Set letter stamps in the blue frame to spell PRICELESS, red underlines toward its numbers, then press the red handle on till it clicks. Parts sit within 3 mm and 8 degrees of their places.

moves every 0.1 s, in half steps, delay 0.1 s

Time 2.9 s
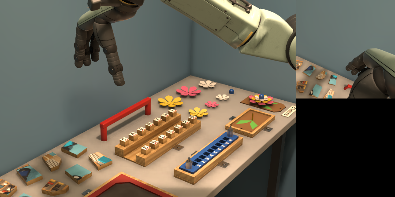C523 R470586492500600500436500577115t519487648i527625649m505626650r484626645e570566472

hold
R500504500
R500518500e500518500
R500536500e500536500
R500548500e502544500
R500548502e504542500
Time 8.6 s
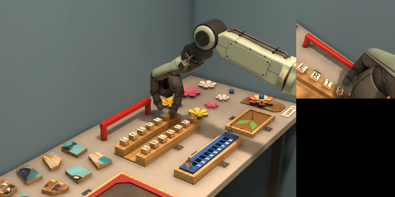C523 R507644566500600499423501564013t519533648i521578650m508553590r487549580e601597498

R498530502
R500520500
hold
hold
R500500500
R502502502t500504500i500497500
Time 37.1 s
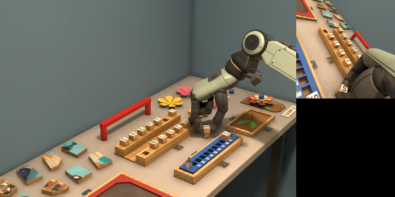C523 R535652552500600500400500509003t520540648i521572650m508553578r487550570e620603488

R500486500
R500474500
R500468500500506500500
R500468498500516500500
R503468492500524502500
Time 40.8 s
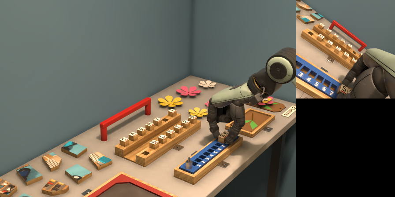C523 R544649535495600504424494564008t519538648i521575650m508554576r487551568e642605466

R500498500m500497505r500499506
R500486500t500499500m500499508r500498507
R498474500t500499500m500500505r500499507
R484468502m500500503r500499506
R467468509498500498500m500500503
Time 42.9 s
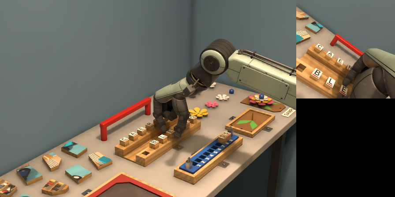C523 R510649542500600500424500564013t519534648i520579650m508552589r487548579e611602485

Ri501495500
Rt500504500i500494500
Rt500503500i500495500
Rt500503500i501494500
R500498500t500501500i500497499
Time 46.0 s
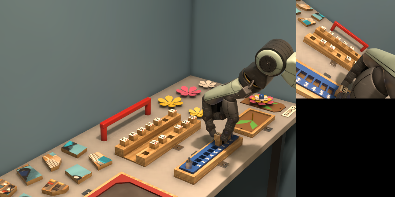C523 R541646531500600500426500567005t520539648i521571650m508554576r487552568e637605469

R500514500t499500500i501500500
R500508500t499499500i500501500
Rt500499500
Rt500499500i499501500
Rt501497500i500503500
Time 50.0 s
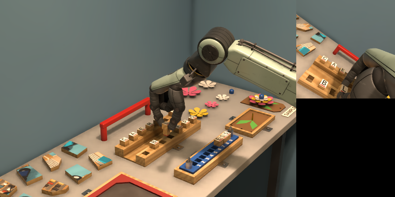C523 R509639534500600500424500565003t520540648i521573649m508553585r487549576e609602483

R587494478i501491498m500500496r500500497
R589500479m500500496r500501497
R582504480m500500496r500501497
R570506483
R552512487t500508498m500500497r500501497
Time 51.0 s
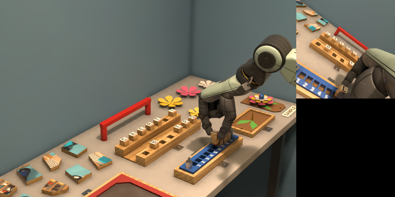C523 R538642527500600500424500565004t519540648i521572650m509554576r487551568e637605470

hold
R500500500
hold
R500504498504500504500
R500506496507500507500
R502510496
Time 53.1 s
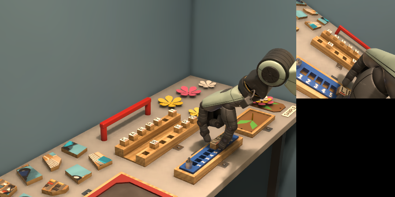C523 R538647527496600503424495564012t520534648i521578650m508553583r487549574e641605468

R464468515498500498500m500500503
R439478524m500500503
R420490532498500498500r500500501
R410496535m500500502
R404498539500500498500m500500502
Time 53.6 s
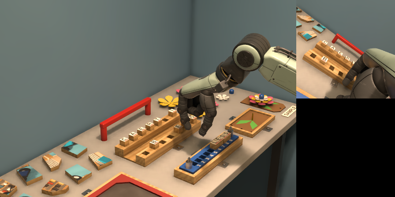C523 R523641533498600502424497565013t520534648i521579650m508553588r487548579e627605476

R404498539
R404498537498500500500
R410502533
R423508531500500500500
R444520523500500500500
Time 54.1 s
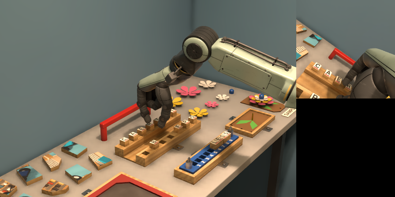C523 R497642543500600500424500565013t520534648i521579650m508552589r487548580e601599488

R466528515
R485532507
R498530502
R502518498
hold
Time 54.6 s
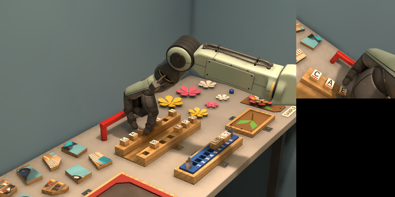C523 R490649545501600500424500565013t520534648i521579650m508552589r487548580e593595492

R500500500
hold
Ri500498500
R500502502t499503500i500495500
R500504502
R500504502t500503500i501495500
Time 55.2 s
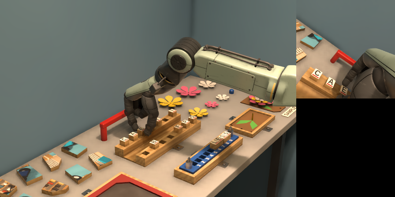C523 R490650546500600500424500565010t519535648i521576650m508552589r487548580e594596492

Rt500503500i500495500
Ri500495500
Rt500500501i500499500
R502498500t501502500i501496499m500500499
R502492500t501507498i501493497m500500497r500500497
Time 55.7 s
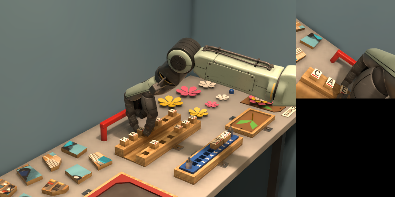C523 R490650546500600500424500565006t519537649i521572651m508553589r487548580e594596492

R500478500t501510497i501490497m500500496r500500496
R502462498i501492497m500500496
R513452493t501510497i502491497m500500496r500500497
R528452485m500500496r500500497
R553466471m500500496r500500497
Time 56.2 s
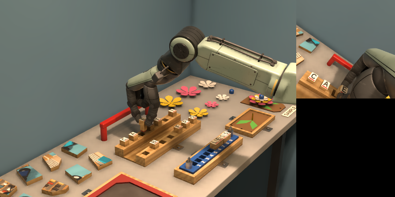C523 R493641545500600500424499565004t520539648i522571650m508553584r487548575e595596491

R578484461m500500496r500501497
R591494455m500500496r500501497
R591500453
R591502453m500500497r500501497
R589502454
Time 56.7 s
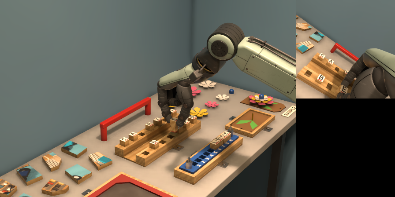C523 R515637533499600501424499565004t520539648i522571650m508553578r487550570e613603482

R580504460m500501498r500501498
R570506465
R553510473r500501499
R536516481
R517524492
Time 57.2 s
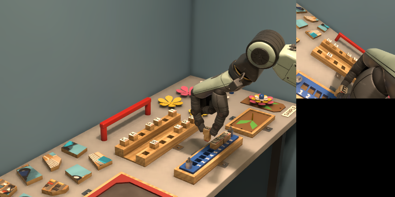C523 R533639524499600501424499565005t520539648i522571650m508554576r487551568e633605472

R504526498
hold
R500504500
hold
hold
R500504500500502500500
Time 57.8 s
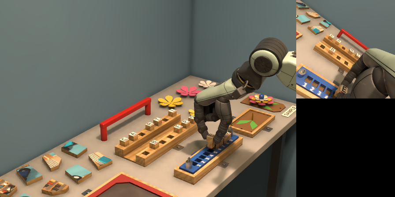C523 R535643523500600500424500565005t520539648i522571650m508554576r487551567e636605471

R500508500500506500500
R500512498
R500514498
R500516500
R500518500t501507498i500493498
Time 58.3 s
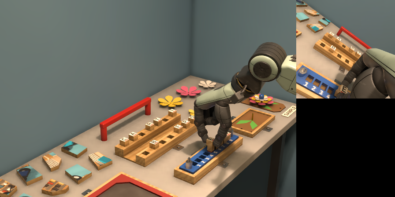C523 R535646523500600500425500567005t520539648i522571650m508554576r487551567e637605471

R500518500t500502499i500498499
R500516500t500499500i500501500
hold
R502502500t500499500i500501500
Ri500501500
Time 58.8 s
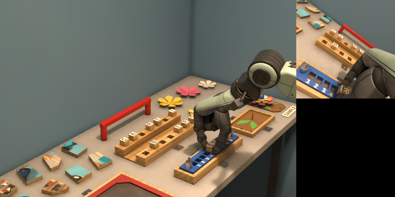C523 R535649523500600500425500567007t519537648i522572650m508554576r487551567e637605470

R500500500t500497500i500503500
Rt500497500i500504500
Ri500503500
R500498500i499503500m500500502r500499504
R500486500i499502500m500498508r500499506
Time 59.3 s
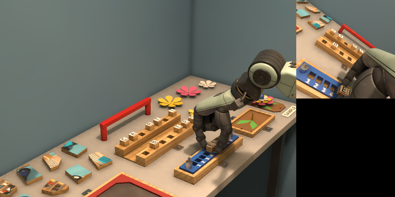C523 R535649523500600500425500567012t519534648i522576650m508554576r487551568e637605470

R498474500i499502500m500499510r500499506
R486466503m500499508r500499507
R467466505t500500501m500501504r500499506
R443478508m500500503r500499505
R425490511m500500503
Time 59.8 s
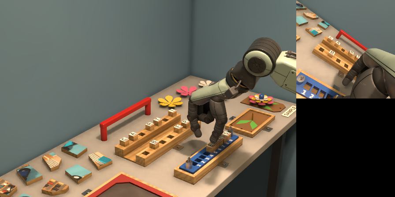C523 R530642524500600500425500567013t519533649i521579650m508553586r487549578e633605472

R414496512500498500500
R408498513
R408498515500498500500
R408498513
R408500513
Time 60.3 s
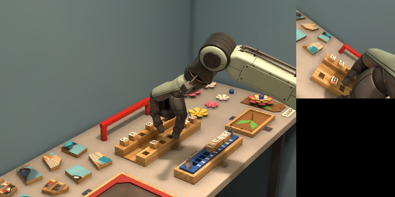C523 R505641528501600500424501565013t519534649i521579650m508552589r487549580e611603481

R408500513
R414502512500498502500
R427508511
R449520509
R469530505
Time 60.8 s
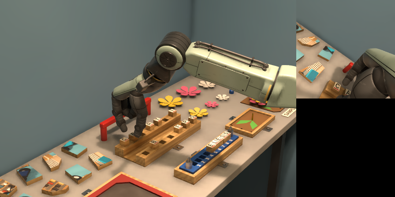C523 R482643531501600500424501565013t519534649i521579650m508552589r487549580e590595487

R486532503
R498528502
R502518500
hold
hold
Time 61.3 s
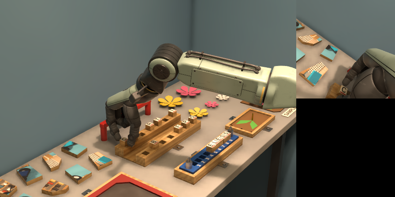C523 R480649531501600500424501565013t519534649i521579650m508552589r487549580e587593488

R500502500t501503500i500499500
R500504500t500506500i500496500
Rt500506500
Rt500506500i500495500
Rt500505500i500495500
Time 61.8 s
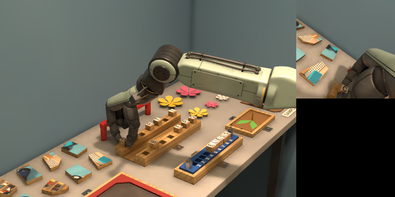C523 R480650531500600500424500565006t519539649i521575650m508552589r487549580e587593488

Rt500500499i500498500
R500496500t500504498i500497499
R500492500t501508497i501493497m500500497r500500497
R500478500t501512497i501491497m500500496r500500496
R504464498500498500500
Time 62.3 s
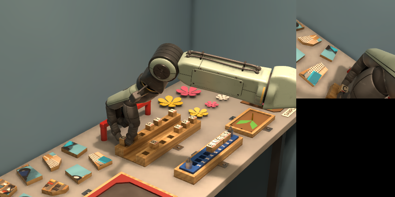C523 R480648531500600500424500565003t519541648i521573650m508553588r487549578e587593488

R517452496m500500496r500500497
R535450493t501509497m500500496r500500497
R566466486m500500496r500500497
R592484479i501491497m500500496r500500497
R607496476m500500496r500501497
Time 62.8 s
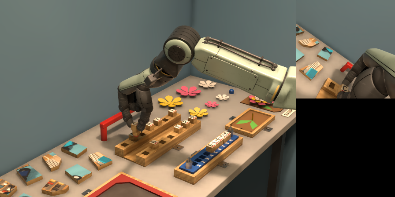C523 R490638529500600500423500564003t519542648i521574650m508553581r487549573e594597486

R609500476
R609504476m500501497r500501497
R605504476
R596504479
R582504482m500500499r499501498
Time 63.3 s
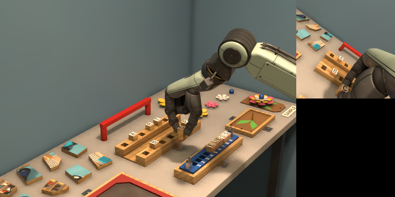C523 R519637522499600500423499564003t519541648i521573650m508554577r487550569e620604477

R562512486
R543520490
R520524496
R506524499
R500516500
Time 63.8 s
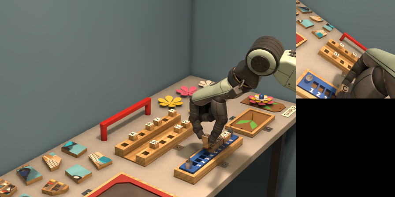C523 R532641519500600500423500564003t519541648i521574650m508554576r486551567e635605472

hold
hold
hold
R504502496504502504500
R507504495507502509500
R505504494505500507500
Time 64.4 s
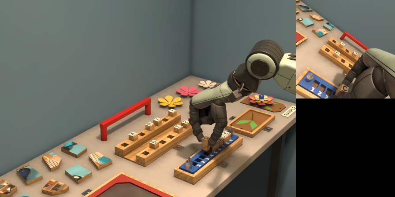C523 R532643519499600501424499565003t519541648i521574650m508554576r486551567e636605471

R502506498
R500510500500500502500
R498514500
R500516500
R500518500t501507498i501493498
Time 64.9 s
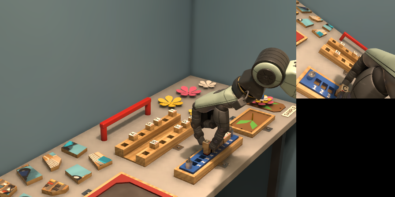C523 R532645519496600503424495565003t519541648i521574650m508554576r486551567e640605470

R500518500t500502500i500498500
R500514500t500499500i500501500
R500508500
Rt500499500
Rt500499500i500501500
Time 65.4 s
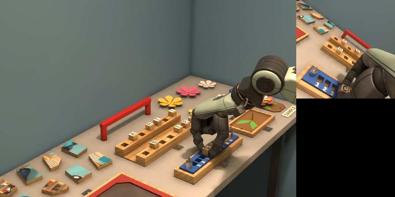C523 R532649519496600503424495565005t519540648i521575650m508554576r486551567e640605469

Rt500497500i499503500
Ri499503500
Rt500496500m500500502r500499502
R500498500t500497500i500501500m500499506r500499506
R500486500t500497500m500499505r501497508
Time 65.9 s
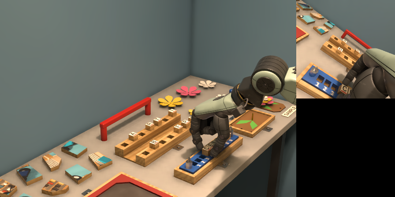C523 R532649519495600503424495565010t519537648i520578650m508554576r486551567e640605469

R500474502m500499508r501498508
R494466516m499501505r500499506
R489466533500500498500m499501505r500500504
R478478556m500500503
R471490575498500498500m500500504
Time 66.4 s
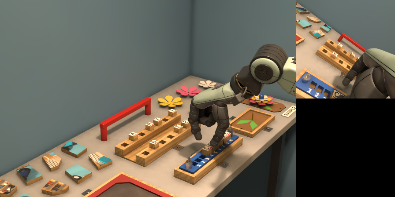C523 R531642522496600503424495565013t519534648i521579650m508553586r486548578e637605471

R469496587498500498500m500500502r500500501
R469498591498500498500m500500502
R467500593500500498500
R467500593500500498500
R467498593
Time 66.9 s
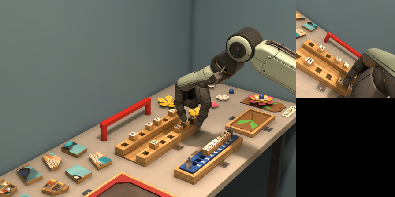C523 R523641546498600501423498564013t519534648i521579650m508552589r487548580e619604482

R467498591
R470502583500500498500
R473508574
R481520554
R489530533
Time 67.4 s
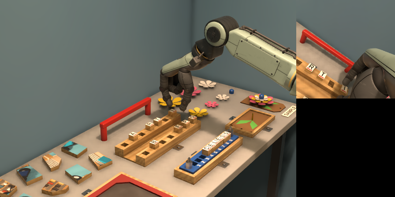C523 R514642570500600500423500564013t519534648i521579650m508552590r487548580e604598498

R495532514
R498528502500500500500
R500516498
R500506498
hold
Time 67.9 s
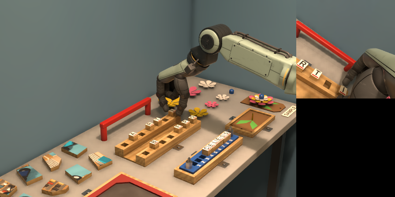C523 R512649574500600499423501564013t519534648i521579650m508552590r487548580e602596501

hold
Rt501501500i500499500
R500502500t500504500i500496500
hold
R500502500t500504500i500496500
Rt500504500i500496500
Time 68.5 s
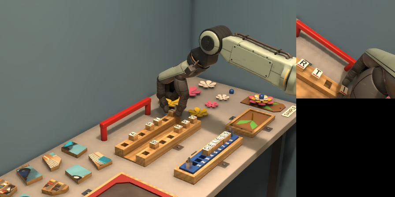C523 R512650574500600500423500564008t519537648i521576650m508552590r487548580e602596501

Ri500496500
R500496500t500501500i500498500
R500492500t501502499i501497499m500500499r500500499
R500478500t501506498i501493498m500500497r500500497
R500462498t501510497i501491497m500499496r500500496
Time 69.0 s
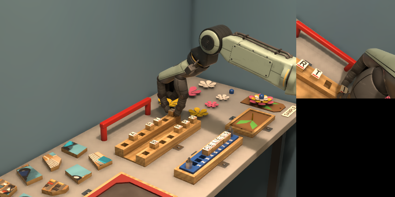C523 R512649574500600500423500564005t519539649i521573650m508552590r487548580e602596501

R503452486m500500496
R509452469i502491497m500500496r500500496
R518468441m500500496
R524484416m500500496r500500497
R528494402i501492498m500500496r500501497
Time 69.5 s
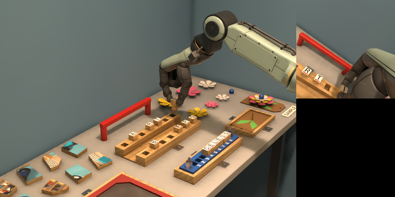C523 R514638567500600500423500564003t519540648i522572650m508552583r487548574e605598496

R526500400
R526502400m500500496r500501497
R528502400
R528504400i501491497m500501497r500501498
R528502402
